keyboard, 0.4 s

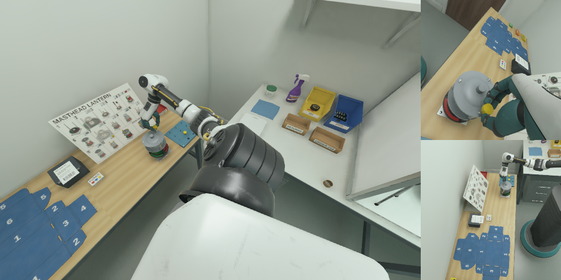R -297 565 500, 0 100 0, -68 0 -73, 14, tips 15 33 124, 24 63 125, 7 61 125, -10 41 56, -22 41 51. Base. Head -69 54. Camera 1553, 0 81 59, 100 0 0

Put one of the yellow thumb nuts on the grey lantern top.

> d1 f1 q1 x14 ring 0 2 -1
